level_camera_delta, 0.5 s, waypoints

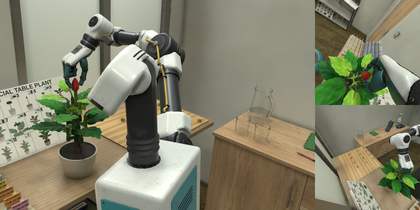R -270 443 1169, -1 100 1, -81 -1 -58, 16, tips 11 26 124, 20 69 125, 7 45 69, -10 41 62, -22 40 56. Base. Camera 823, 2 40 92, 100 -6 0

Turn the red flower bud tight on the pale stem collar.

R500500500500500500484t495517499i506483497m500500499l500500500 B500500500
